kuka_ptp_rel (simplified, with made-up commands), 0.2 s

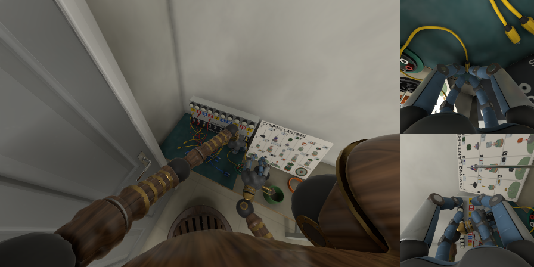R joints -15 -51 2 124 -102 -52 -23, 372 -409 215, 80 -60 0, 42 57 -71, 36, tips 0 -28 179, 27 0 179, 0 28 179, -27 0 179. L joints -34 40 -34 48 33 -65 -78, 557 -403 25, 1 -38 -93, 69 67 -27, 19, tips 0 19 178, 19 0 179, 0 -20 179, -20 0 179. Torso joints 511. Base. Head -10 54. Camera 105 -17 945, 57 -10 -81, -18 -98 0

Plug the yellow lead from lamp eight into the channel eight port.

R: GRIP(36.2)
L: PTP_REL {A1 -0.09, A2 0.19, A3 0.04, A4 -0.35, A5 0.21, A6 -0.11, A7 -0.17}
L: GRIP(17.8)
L: SET_thumb({thumb_x 0.0, thumb_y -1.6, thumb_z 0.0})
L: SET_index({index_x -1.8, index_y -0.4, index_z 0.0})
L: SET_middle({middle_x -0.1, middle_y 2.2, middle_z -0.1})
L: SET_ring({ring_x 1.4, ring_y 0.0, ring_z 0.0})
